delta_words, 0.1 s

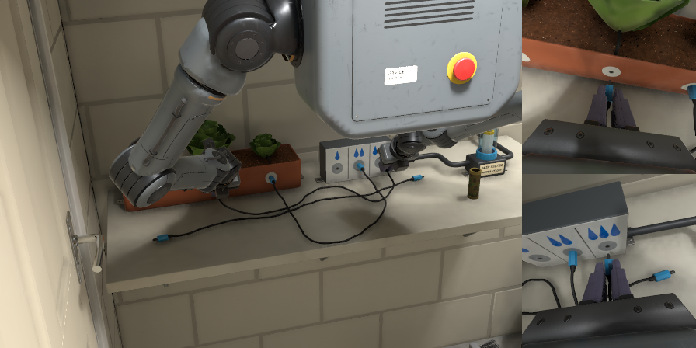R 315 728 1597, -16 69 71, 98 0 22, 14. L -156 728 1492, -16 67 73, 98 0 21, 14. Base. Camera 785, -2 42 91, 100 5 0

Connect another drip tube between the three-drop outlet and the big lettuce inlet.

R down 1 away 6 ccw 1 close 14 L left 2 down 1 away 6 cw 1 close 14 B500500500
